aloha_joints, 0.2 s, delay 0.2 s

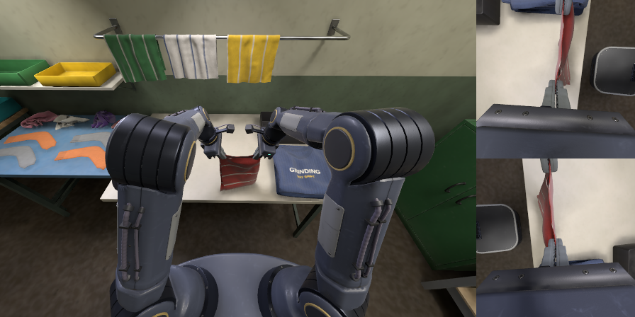R joints -40 35 -37 93 23 50 -97, 520 -76 1052, 17 31 -94, 98 0 18, 2. L joints -52 44 -57 92 40 56 -108, 521 62 1053, 17 -31 -94, -98 0 -18, 3. Torso joints 562. Base. Head 0 49. Camera 51 0 1573, 66 0 -75, 0 -100 0
[-0.909, 0.766, -0.986, 1.605, 0.700, 0.976, -1.883, 0.02, -0.696, 0.617, -0.652, 1.617, 0.393, 0.879, -1.690, 0.02, 0.562, 0.000, 0.000, 0.000, -0.001, 0.851]

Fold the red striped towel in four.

[-0.925, 0.748, -0.993, 1.606, 0.692, 0.960, -1.880, 0.03, -0.709, 0.599, -0.656, 1.620, 0.382, 0.863, -1.686, 0.03, 0.562, 0.000, 0.000, 0.000, 0.001, 0.851]
